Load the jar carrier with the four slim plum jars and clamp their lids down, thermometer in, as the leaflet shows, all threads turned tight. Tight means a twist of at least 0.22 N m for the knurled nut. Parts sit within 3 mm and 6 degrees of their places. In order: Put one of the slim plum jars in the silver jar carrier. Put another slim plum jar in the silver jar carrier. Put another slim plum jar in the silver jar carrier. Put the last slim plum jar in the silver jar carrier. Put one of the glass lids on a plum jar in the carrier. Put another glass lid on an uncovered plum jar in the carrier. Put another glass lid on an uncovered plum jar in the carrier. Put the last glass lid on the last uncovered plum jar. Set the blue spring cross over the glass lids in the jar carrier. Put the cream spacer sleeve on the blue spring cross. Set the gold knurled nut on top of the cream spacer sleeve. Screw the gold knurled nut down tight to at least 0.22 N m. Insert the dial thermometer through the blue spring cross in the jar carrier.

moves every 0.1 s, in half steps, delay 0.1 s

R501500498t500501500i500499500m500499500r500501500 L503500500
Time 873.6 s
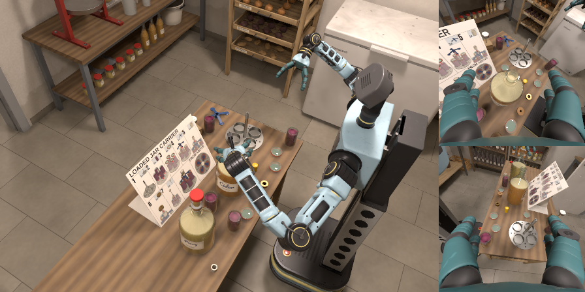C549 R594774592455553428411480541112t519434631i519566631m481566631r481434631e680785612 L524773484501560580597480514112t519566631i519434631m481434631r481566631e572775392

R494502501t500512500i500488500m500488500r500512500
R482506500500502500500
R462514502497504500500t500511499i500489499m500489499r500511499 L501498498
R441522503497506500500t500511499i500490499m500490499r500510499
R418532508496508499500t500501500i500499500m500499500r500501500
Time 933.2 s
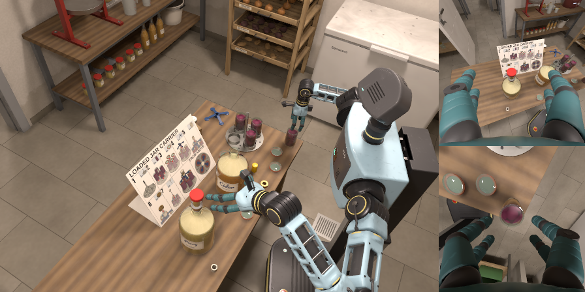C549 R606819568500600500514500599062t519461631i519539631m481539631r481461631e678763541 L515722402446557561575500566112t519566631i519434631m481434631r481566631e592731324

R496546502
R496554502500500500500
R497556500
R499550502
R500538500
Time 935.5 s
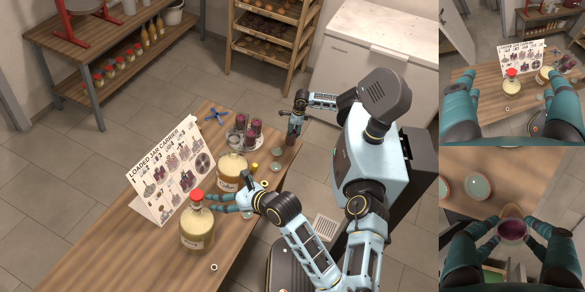C549 R605834568500600500514500599038t520474630i519528631m481528631r481472630e675766541 L515722402446557561575500566112t519566631i519434631m481434631r481566631e592731324

R500452500
R497438495500502500500
R486420491500504500500
R472410487500508500500
R451406481500512500500e462506534
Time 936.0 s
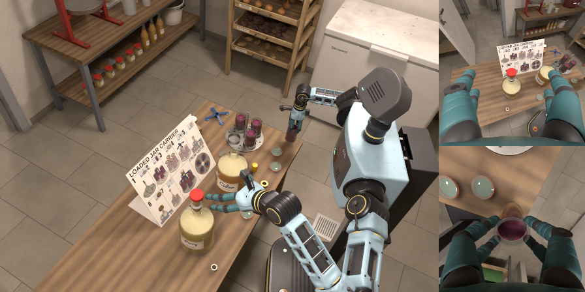C549 R603822568500600500515500599038t520474630i519528631m481528631r481472630e675764543 L515722402446557561575500566112t519566631i519434631m481434631r481566631e592731324

R432408476500516500500e442512546
R416416473500518500500e424496567
R403426473500522500500e413460591
R395440474498524499500e401434600
R388450473497526500500e390426591
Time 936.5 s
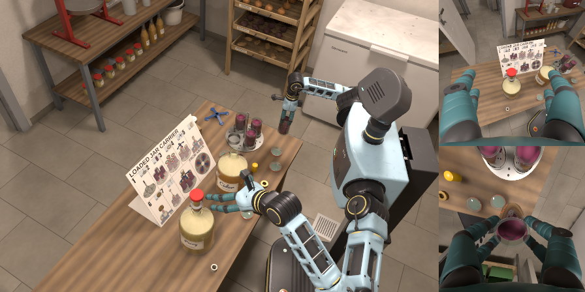C549 R587805562500600501528499596038t520474630i519528631m481528631r481472630e660759559 L515722402446557561575500566112t519566631i519434631m481434631r481566631e592731324

R382460476499528502500e381424576
R383470479499528502500e383418562
R398480486500528503500e395420543
R417486497500526503500e417450523
R431490503500524503500e433510500
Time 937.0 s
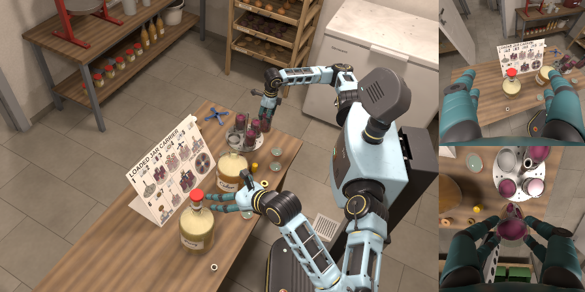C549 R562799558501600500546499589038t520474630i519528631m481528631r481473630e636743572 L515722402445557561575500566112t519566631i519434631m481434631r481566631e592731324

R424496505500526503500
R405504505500532503500
R389514510500542503500
R381524519500552503500
R399540532502562501500
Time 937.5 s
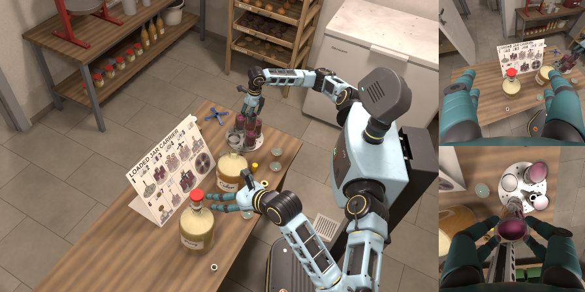C549 R543800561501600499567500574038t520474630i519528631m481528631r481473630e616757565 L515722402445557561575500566112t519566631i519434631m481434631r481566631e592731324

R432558542503566503500
R468574546503560503500
R494580536503544503500
R507574523503526503500
R508564512503514503500
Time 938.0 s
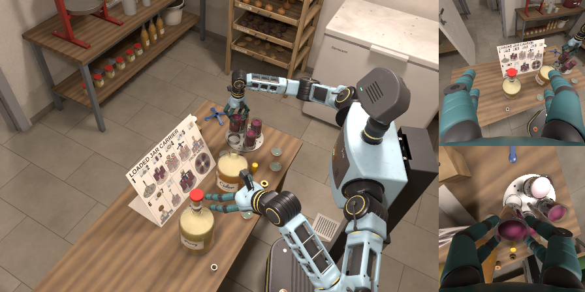C549 R532814569501600499591499541038t520474630i519528631m481528631r481473630e607762559 L515722402446557561575500566112t519566631i519434631m481434631r481566631e592731323

R506546505
R503530500
R503516500
hold
R504502498i501461482m501461481r501538482
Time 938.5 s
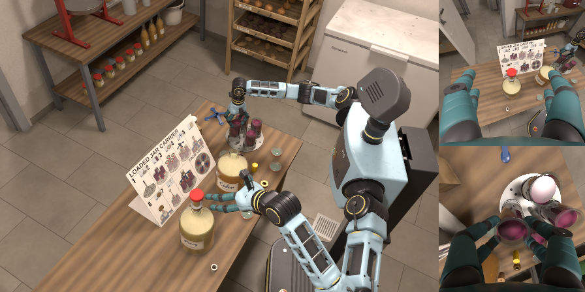C549 R532823570500600500593500537038t520474630i519528631m481528631r481473630e608763558 L515722402446557561575500566112t519566631i519434631m481434631r481566631e592731323

Ri501461482m501461481r501538482
Ri501461482m501461481r501539482
R501496498i501461482m501461481r501539482
Ri501461482m501461481r501538482
Ri501461482m501461481r501538482
Ri501461482m501461481r501538482
Ri501461482m501461481r501538482
R503502497i502461482m502461481r502538482
R501510496i502461482m502461481r502538482
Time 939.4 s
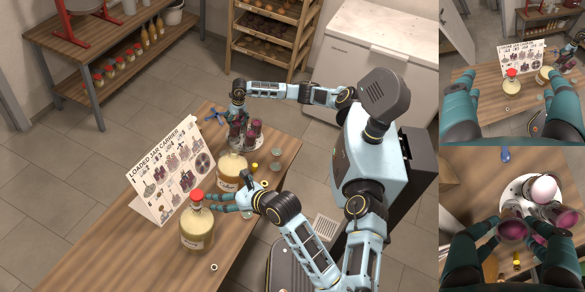C549 R532823570500600500593500537038t520474630i519528631m481528631r481473630e608764558 L515722402446557561575500566112t519566631i519434631m481434631r481566631e592731324

R501514496t498524491i502461481m502461481r502538482
R503514497i502461481m502461481r502538482
R504510498i502461482m502461481r502538482
R504508498i502461482m502461481r502538482
R503508500i502461482m502461481r502538482
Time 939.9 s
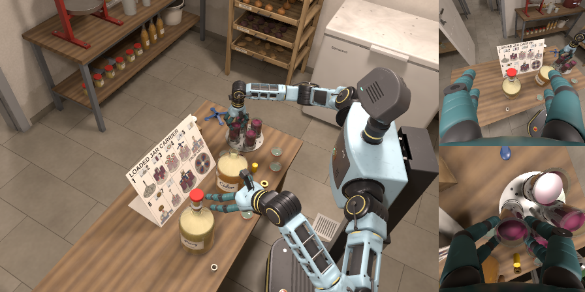C549 R532827570500600500593500537038t519473630i519528631m481528631r481473630e608765558 L515722402446557561575500566112t519566631i519434631m481434631r481566631e592731324

R501508498i502461482m502461481r502538482
R501510498i502461481m502461481r502538482
R501510498i502461481m502461481r502538482
R503512500i502461482m502461481r502538482e495510491
R503512500i502461482m502461481r502538482
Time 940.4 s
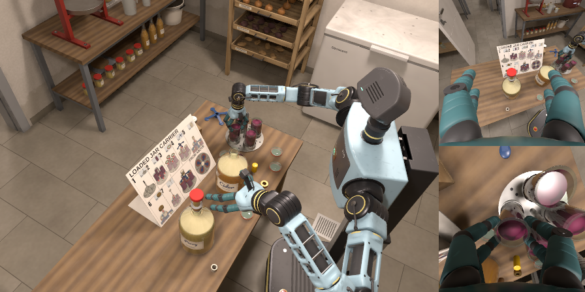C549 R532830570500600500593500537038t519473630i519528631m481528631r481473630e607766557 L515722402446557561575500566112t519566631i519434631m481434631r481566631e592731324

R501512498i502461482m502461481r502538482
R501510498i502461482m502461481r502538482
R501506498i502461482m502461481r502538482
Ri502461482m502461481r502538482
Ri502461482m502461481r502538482
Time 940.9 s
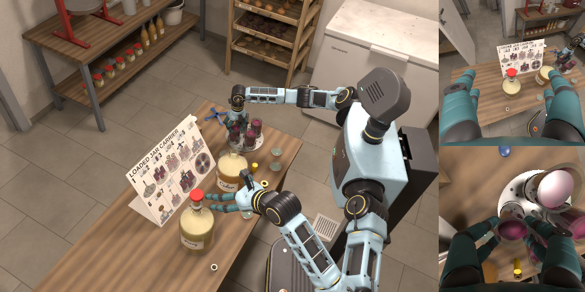C549 R532832570500600500593500537038t519473630i519528631m481528631r481473630e607767555 L515722402446557561575500566112t519566631i519434631m481434631r481566631e592731324

Ri502461482m502461481r502538482
Ri502461482m502461481r502538482
R503502500t499520494i501468487m501467486r501532487
Rt500508498i501487497m501487497r501513497
Rt500499500i500501500m500501500r500499500
Rt500497500i500503500m500503500r500497500
Rt500496500i500504500m500504500r500496500
R503500500t500494500i500505500m500505500r500495500
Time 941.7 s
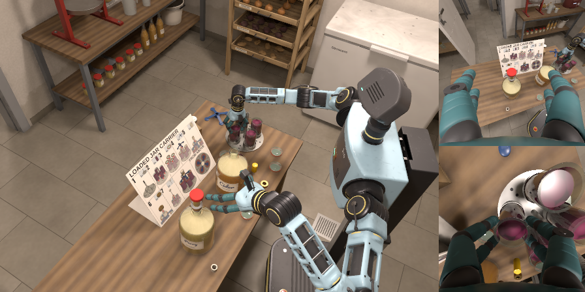C549 R532832570500600500593500537044t519470630i519531631m481531631r481470631e607767555 L515722402446557561575500566112t519566631i519434631m481434631r481566631e592731324

Rt499494501i500505500m500505500r500495500
Rt499497501i500503500m500503500r500497500
R501496498
R501486498
R501470498
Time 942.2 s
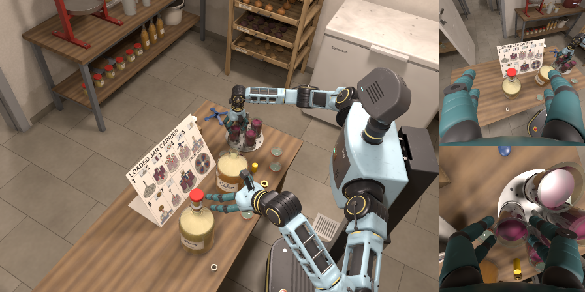C549 R532832569500600500593500537054t518465631i519535631m481535631r481465631e607767556 L515722402446557561575500566112t519566631i519434631m481434631r481566631e592731324

R503446500
R501426498
R494406482503494503500
R486390463509488505500t500496500i500504500m500504500r500496500
R484382438513480506500
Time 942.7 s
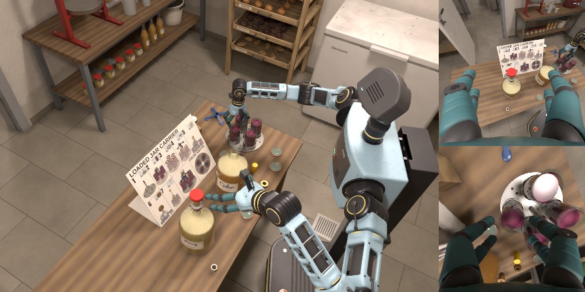C549 R531818568499600502592501539054t518465631i519535631m481535631r481465631e608763559 L515722402446557561575500566112t519566631i519434631m481434631r481566631e592731324

R487378417513474506500e482486500
R496384401513468506500e480480502
R504392387511464506500e480468509
R517406377508460506500e480450518
R528422368506458505500e478444518
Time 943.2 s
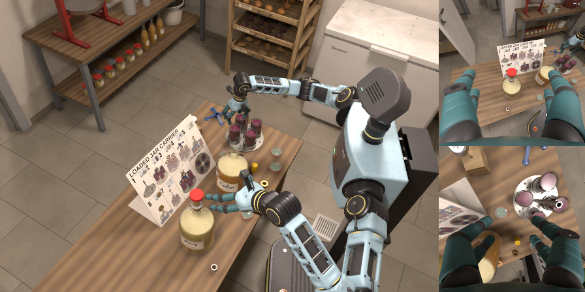C549 R529793549492599511582500558061t518461631i519539631m481539631r481462631e605756561 L515722402446557561575500566112t519566631i519434631m481434631r481566631e592731324

R537438363503454503500e473446511
R544454358502450501500e467458502
R549468354498446499500e462466492
R553482352497444497500e457472486
R555496354495442493500e449484474
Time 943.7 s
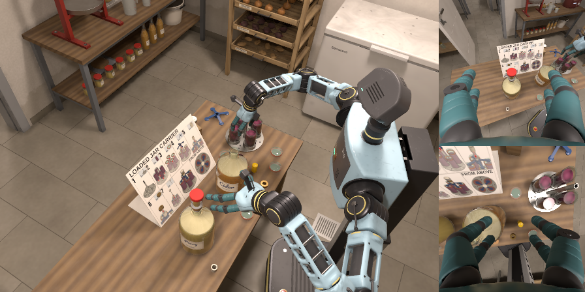C549 R537782519485598511556499583061t518461631i519539631m481539631r481461630e599747562 L515722402446557561575500566112t519566631i519434631m481434631r481566631e592731324

R556510355495438493500e445492466
R555524356495434491500e441508452
R551538358496430489500
R543554362497426487500
R533570367499422486500
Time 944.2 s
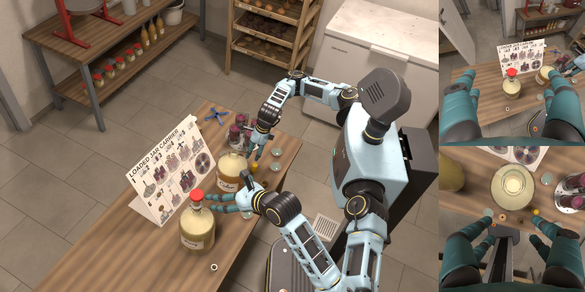C549 R547786487488599503511499599062t518461631i519539631m481539631r481461630e586749551 L515722402446557561575500566112t519566631i519434631m481434631r481566631e592731324

R519592381500418484500
R505610399501418486500
R489628424502428488500
R480638448501440493500
R479638472498456496500
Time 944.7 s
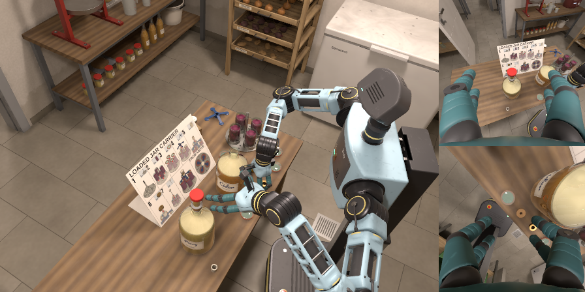C549 R549808464499600500456499590062t518461631i519539631m481539631r481461630e577757534 L515722402446557561575500566112t519566631i519434631m481434631r481566631e592731324

R479630488498468499500
R487612497499482502500
R492594501499490502500
R497568500
R499548502
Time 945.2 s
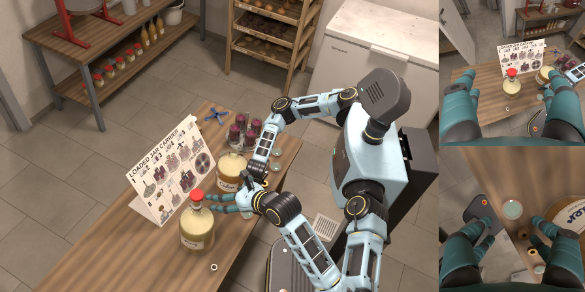C549 R545833462501600500440500580062t518461631i519539631m481539631r481461630e579764528 L515722402446557561575500566112t519566631i519434631m481434631r481566631e592731324

R502528501
R503516503
hold
R502502501
hold
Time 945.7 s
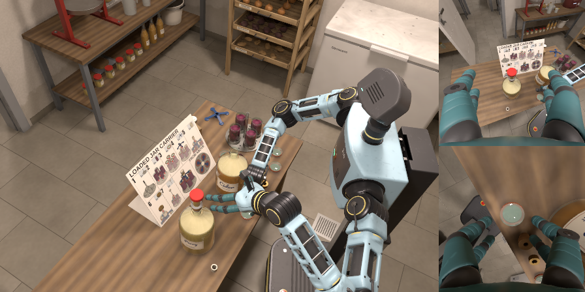C549 R545839462500600500439500580062t518461631i519539631m481539631r481461630e579765528 L515722402446557561575500566112t519566631i519434631m481434631r481566631e592731324

hold
R500512500
R497528500
R496546499
R496554499
R498556499
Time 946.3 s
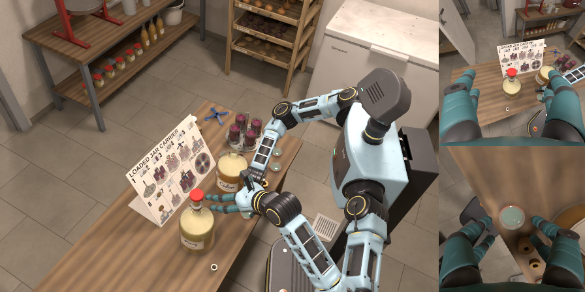C549 R544844461500600500439500580062t518461631i519539631m481539631r481461630e580767525 L515722402446557561575500566112t519566631i519434631m481434631r481566631e592731324

R500550500
R502538501
R502526501
hold
hold
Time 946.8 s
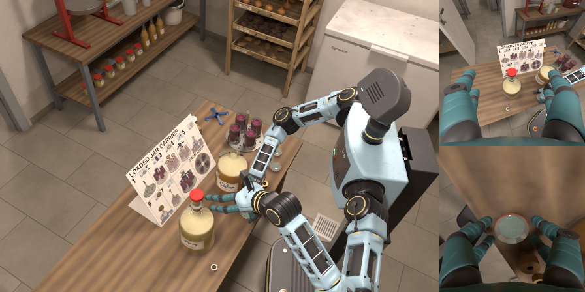C549 R543853461501600500439500580062t518461631i519539631m481539631r481461630e581770522 L515722402446557561575500566112t519566631i519434631m481434631r481566631e592731324

hold
R503500503t500506500i500494500m500494500r500506500
Rt500512500i500488500m500487500r500512500
Rt500512500i500488500r500512500
Rt500503500i500495500m500495500r500505500
